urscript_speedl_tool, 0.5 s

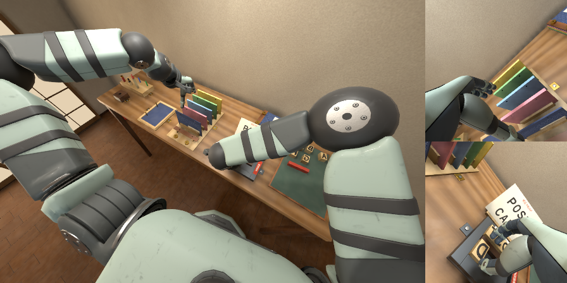R 93 539 272, 1 100 2, 53 -2 85, 37, tips 12 14 104, 20 64 105, 5 65 106, -8 36 50. L -99 387 459, 0 100 0, -37 0 -93, 81, tips 13 10 103, 18 -89 104, 3 -89 105, -11 -90 102. Base. Camera 592, 0 84 54, 100 0 0

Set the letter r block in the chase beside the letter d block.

speedl(in_tool([-0.116, 0.074, -0.044, 0.00, 0.00, -0.02]), a=5) # right
rq_move(118) # right
set_thumb([0.003, -0.006, 0.000]) # right
set_index([0.000, 0.007, 0.000]) # right
set_middle([0.000, 0.006, 0.000]) # right
set_ring([0.000, -0.004, 0.009]) # right
speedl(in_tool([0.000, 0.000, 0.000, 0.00, 0.00, 0.00]), a=5) # left
rq_move(0) # left
set_thumb([0.000, 0.000, 0.000]) # left
set_index([0.000, 0.000, 0.000]) # left
set_middle([0.000, 0.000, 0.000]) # left
set_ring([0.000, 0.000, 0.000]) # left
set_base([0.000, 0.000, 0.000])
